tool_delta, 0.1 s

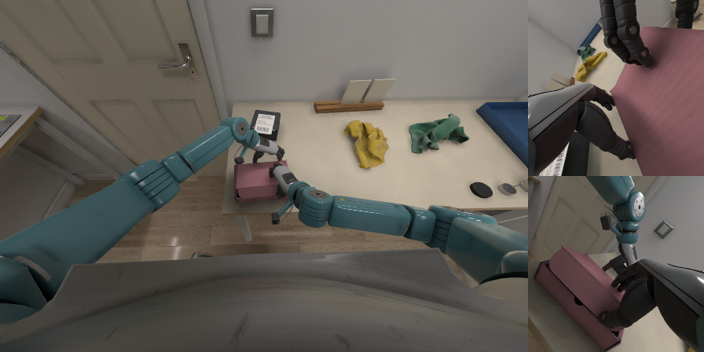R 41 535 280, -17 95 26, -27 -29 92, 53, tips 15 11 124, 21 80 125, 4 79 125. L 14 585 411, -1 100 8, -99 0 -16, 85, tips 14 3 124, 20 -96 125, 4 -97 126. Base. Camera 627, 0 86 50, 100 0 0

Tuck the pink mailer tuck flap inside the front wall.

R497510506500500500485t500505500i499500500m500500500 L500499500500500500501t501500500i501499500m500500500 B500500500
